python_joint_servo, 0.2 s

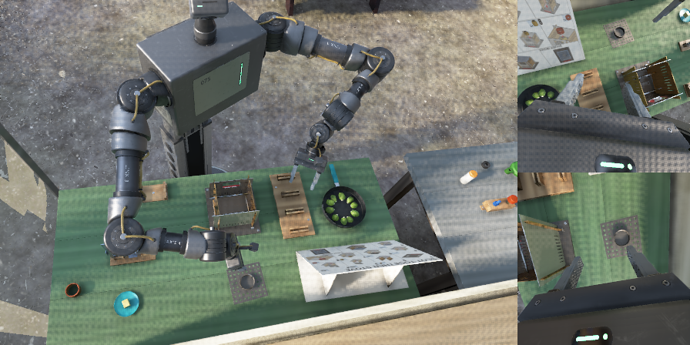R joints 67 42 -84 97 -62 -13 -108, 530 -218 207, 14 31 -94, 91 -42 0, 80. L joints 87 40 -104 124 -43 -22 -77, 481 108 317, 29 -49 -82, -86 -51 0, 70. Torso joints 944. Base. Camera 737 -495 1460, -30 38 -87, 65 75 11
right.servo_j([1.164, 0.729, -1.469, 1.688, -1.082, -0.225, -1.881])
right.gripper.move(0.080)
left.servo_j([1.517, 0.691, -1.817, 2.157, -0.757, -0.390, -1.339])
left.gripper.move(0.070)
torso.move(0.944)
base.move(0.000, 0.000, 0.000)

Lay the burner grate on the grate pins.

right.servo_j([1.117, 0.641, -1.497, 1.444, -0.989, -0.183, -2.044])
